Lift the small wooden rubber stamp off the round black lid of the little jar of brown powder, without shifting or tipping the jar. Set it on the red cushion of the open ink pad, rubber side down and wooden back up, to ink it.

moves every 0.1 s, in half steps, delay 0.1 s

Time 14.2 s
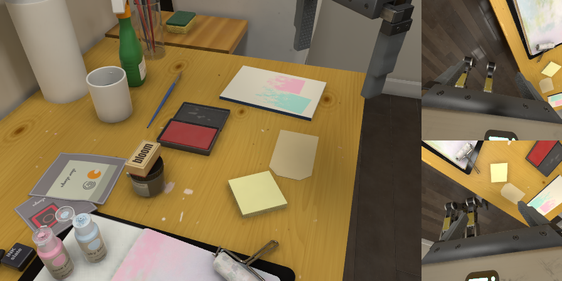C541 R534557343500600500457500590110e574516401 L545563265500600500457500590110e590512209

hold
R498500501
R488500505498504501500
R475500511493510504500
R458500518488516505500
R443502526487522506500e499534508
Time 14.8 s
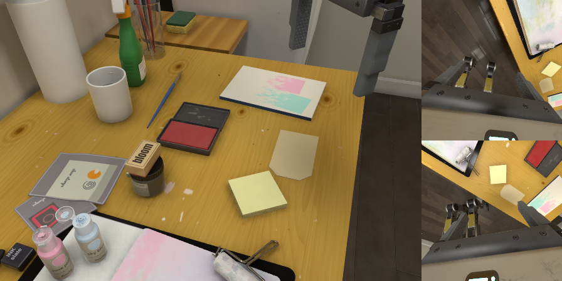C541 R530557345498600497461502592110e574520402 L545563265500600500456500590110e591512209

R429506535484528506500e494544505
R420514543482532507500e490554504
R414526548483536504500e482564497
R412536548483536502500e472570490
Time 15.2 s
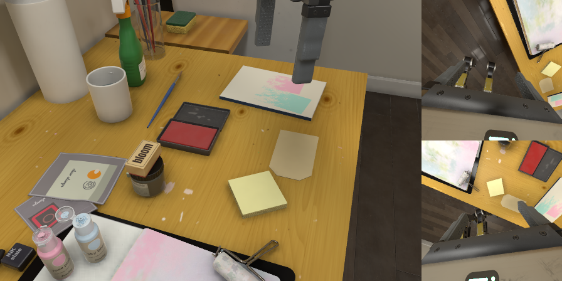C541 R515559353492599485481513597110e571531403 L545563265500600500456500590110e591512209

R409550545485536497500e463570479
R410562536489534496500e454560468
R413568522495530494500e448556458
R421570510499526490500e443546449
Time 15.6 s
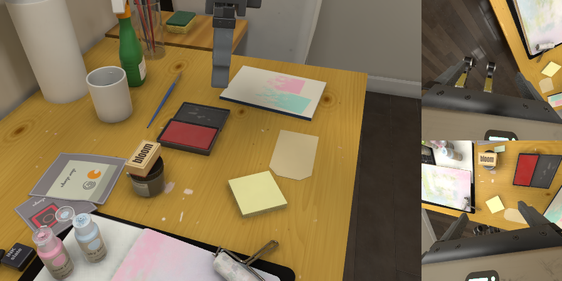C541 R496570361490597478506523597110e562545396 L545563265500600500456500590110e591512209

R426568498504524489500e442534442
R434560488509520489500e441520438
R443548483512516490500e444510435
R449534481515512493500e451502437
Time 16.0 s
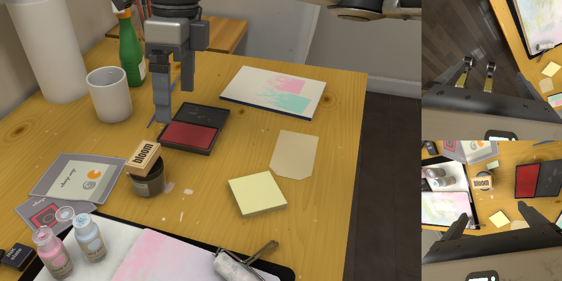C541 R481583360496598482524519595110e550550383 L545563265500600500456500590110e591512209

R457522481517508496500e456492443
R464512483517506496500e463484448
R471502485516506497500
R478498490514504498500
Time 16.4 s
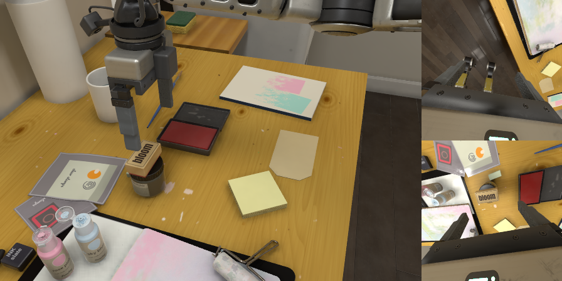C541 R473587356500600494530506595110e542547371 L545563265500600500456500590110e590512209

R486496493510504499500
R492496497506502500500
hold
hold
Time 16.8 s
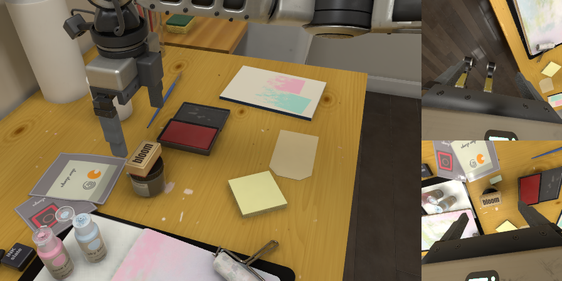C541 R470587355500600500532500595110e540546367 L545563265500600500456500590110e590512209

R500502500500500500494
R500510500
R498522501
R498534501
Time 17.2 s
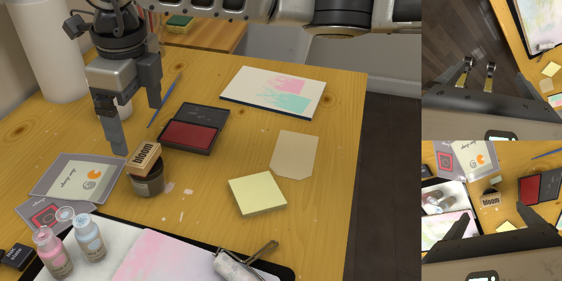C541 R470588355500600500532500595104e540547367 L545563265500600500456500590110e590512209

R498544501500500500491
R499548498
R500546500500500500492
R500538500
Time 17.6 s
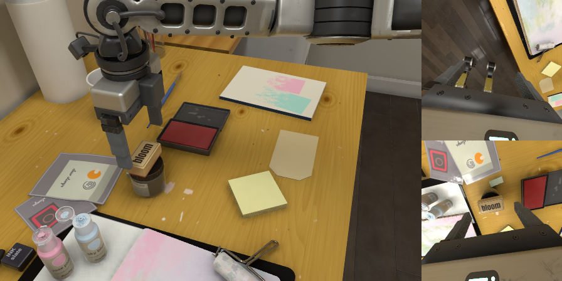C541 R470597355500600500532500595087e540551367 L545563265500600500456500590110e590512209

R500530500500502500491
R500520500
R500512500
hold
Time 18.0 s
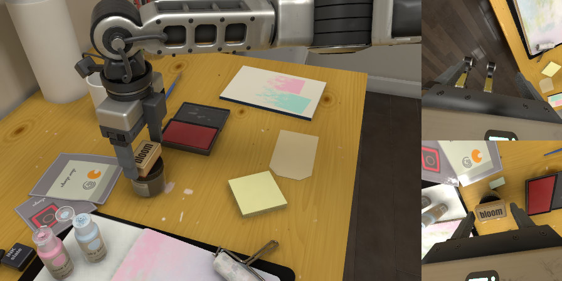C541 R470603355500600500533500594078e541552367 L545563265500600500456500590110e591512209

hold
R500500500500500500460
R500500500500500500460
R500500500500500500490
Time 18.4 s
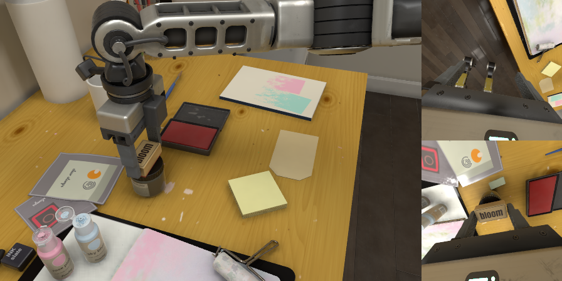C541 R470603355500600500533500594061e541552367 L545563265500600500456500590110e591512209

R500500500500500500490
R500500500500500500490
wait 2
R500492500
R500484500
R502476506500510500500
R506472513500522500500
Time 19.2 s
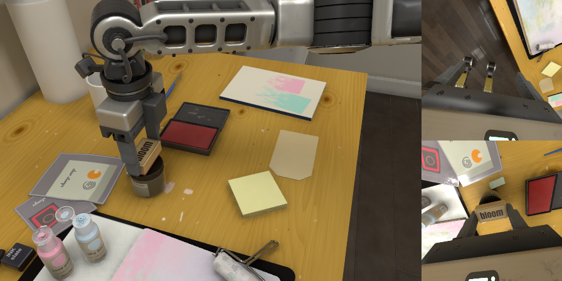C541 R470601355500600500534500594061e541551367 L545563265500600500456500590110e590512209

R510472521500532500500
R514478525500536500500
R518486530500536500500
R518492532500536500500
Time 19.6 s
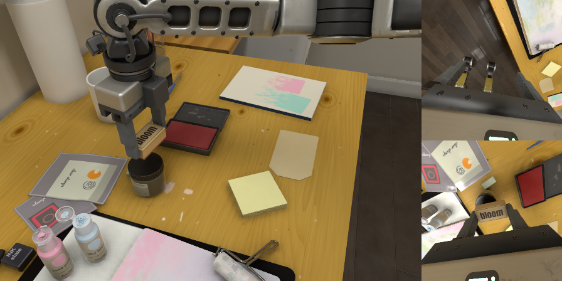C541 R472596360500600500555500584061e543550373 L545563265500600500456500590110e590512209

R518494532500536500500
R518496532500538500500
R518500532500538500500
R518502532500536500500
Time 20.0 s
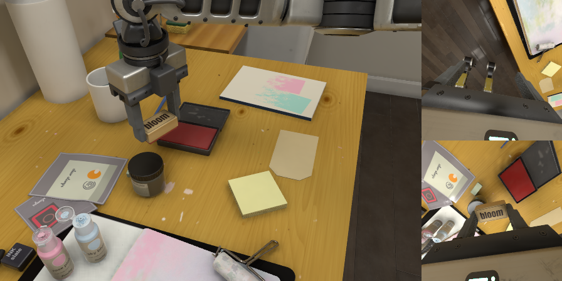C541 R476595367500600500575500566061e547550379 L545563265500600500456500590110e590512209

R518504532500536500500
R518504532500536500500
R518508532499538498500
R518510532499538498500
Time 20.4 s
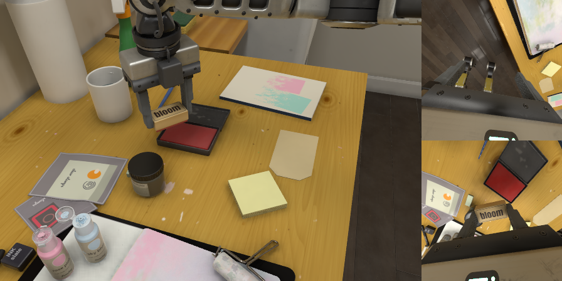C541 R479596374500600500590500543061e551550384 L545563265500600500456500590110e590512209

R518514532500536500500
R516514528501536502500
R515518527500536500500
R514522525500536500500
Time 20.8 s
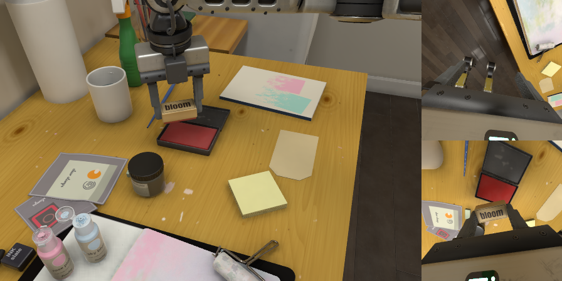C541 R483599380500600500599500517061e555550388 L545563265500600500456500590110e590512209

R511528522500538500500
R510530518500538500500
R506528510500536500500
R502526506500536500500
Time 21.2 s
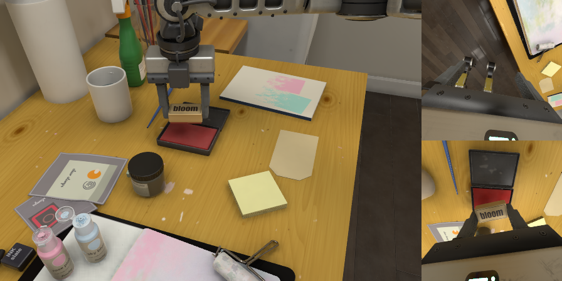C541 R485605384500600500599500489061e557551391 L545563265500600500456500590110e591512209

R501520502500532500500
R500512500500524500500
R500504500500512500500
hold
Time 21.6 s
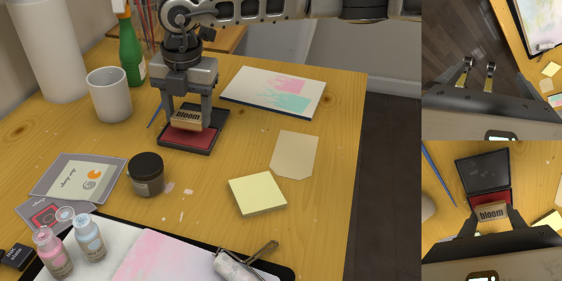C541 R485608385500600500595500469061e557552390 L545563265500600500456500590110e590512209

hold
R499510498500500500500
R496520495500502500500
R497524497
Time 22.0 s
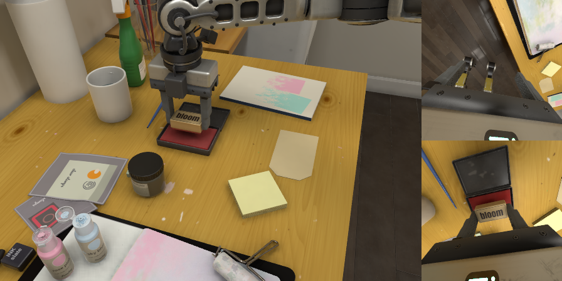C541 R485610384500600500595500468061e557553390 L545563265500600500456500590110e591512209

R497520500
R500514500
R500510500
R500504500
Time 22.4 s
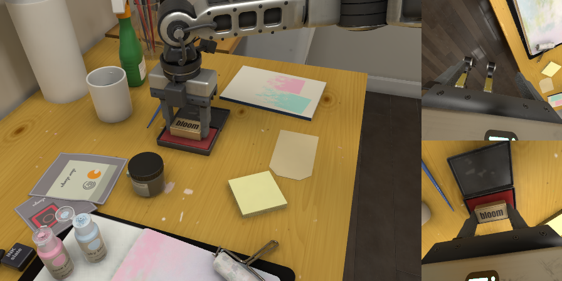C541 R485613384500600500595500468061e557554389 L545563265500600500456500590110e590512209

hold
hold
R500504500500500500522
hold
hold
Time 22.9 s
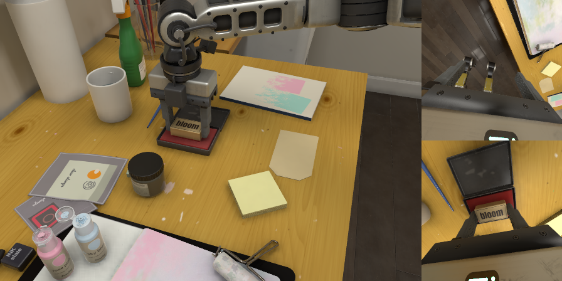C541 R485614384500600500595500468083e557554389 L545563265500600500456500590110e590512209

hold
R500490500
R500476500
R500454500
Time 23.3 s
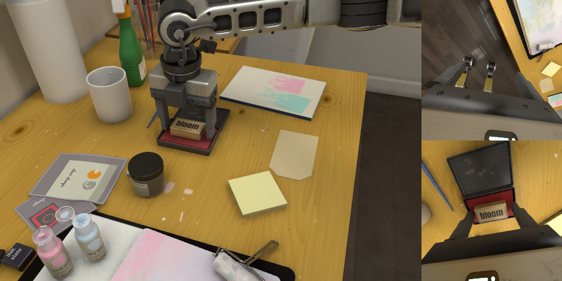C541 R485612384500600500595500468083e557553389 L545563265500600500456500590110e590512209

R500436500
R500422500500500500516
R500416500
R500424500500500500511
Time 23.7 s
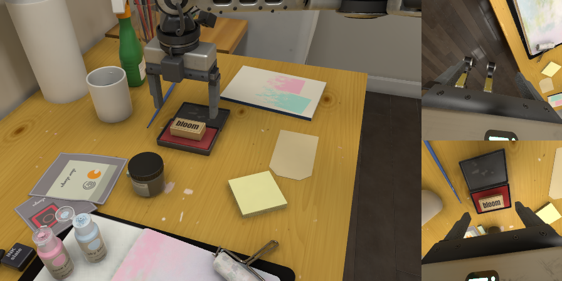C541 R485596384500600500595500468099e557548391 L545563265500600500456500590110e590512209

R500442500
R500464500
R500484500
hold
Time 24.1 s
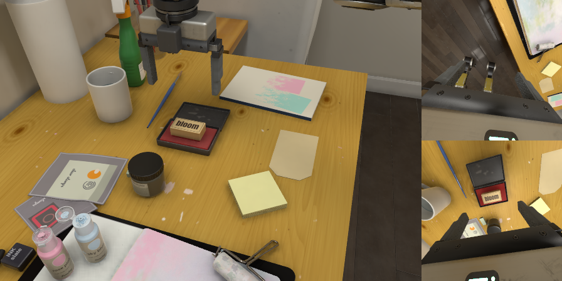C541 R485587384500600500595500468109e556546390 L545563265500600500456500590110e590512209

hold
hold
hold
hold
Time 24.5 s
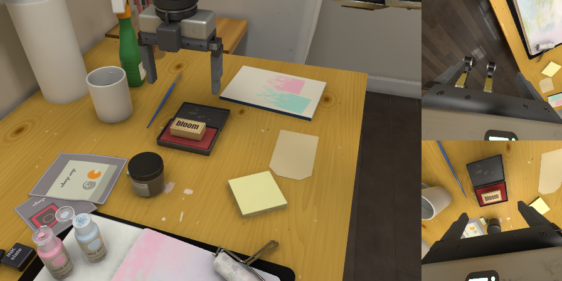C541 R485588384500600500595500468109e556546390 L545563265500600500457500590110e590512209

hold
hold
hold
hold
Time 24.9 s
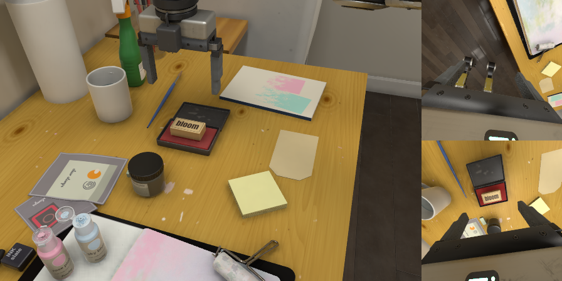C541 R485588384500600500595500468109e556546390 L545563265500600500456500590110e590512209

done
